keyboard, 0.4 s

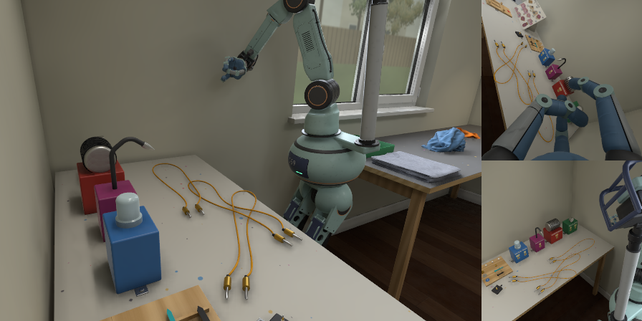R -49 44 1209, -28 19 -94, -94 -25 23, 31, tips 0 28 102, 18 11 147, -18 11 147. Base. Camera 1243, 1 32 95, 100 -4 0

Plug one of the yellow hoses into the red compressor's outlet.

> a15 f12 s35 i5 q10 j11 x1
